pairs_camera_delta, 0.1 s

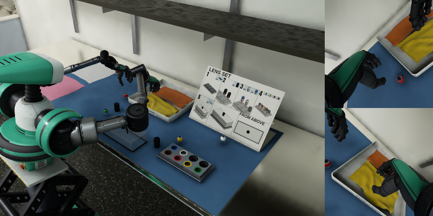R -78 -92 1604, -1 80 60, 52 -51 68, 40, tips 15 19 124, 21 74 126, 4 75 125, -12 75 122, -27 77 109. L -222 -158 1713, 5 82 57, -78 39 -49, 40, tips 15 -19 124, 21 -74 125, 4 -75 125, -13 -75 122, -27 -77 109. Base. Camera 906, 0 -83 -55

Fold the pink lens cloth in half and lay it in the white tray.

R: position x=-1 y=-1 z=+0 rotation rx=+0.0 ry=+0.1 rz=-0.1 grip=+1 thumb thumb_x=+0 thumb_y=+0 thumb_z=+0 index index_x=+0 index_y=+0 index_z=+0 middle middle_x=+0 middle_y=-1 middle_z=+0 ring ring_x=+0 ring_y=+0 ring_z=+0 little little_x=+0 little_y=+0 little_z=+0 | L: position x=-1 y=+0 z=+0 rotation rx=+0.0 ry=+0.0 rz=-0.1 grip=+1 thumb thumb_x=+0 thumb_y=+0 thumb_z=+0 index index_x=+0 index_y=+0 index_z=+0 middle middle_x=+0 middle_y=+0 middle_z=+0 ring ring_x=+0 ring_y=+0 ring_z=+0 little little_x=+0 little_y=+0 little_z=+0 | base forward=-19 left=+43 turn_left=+0.0
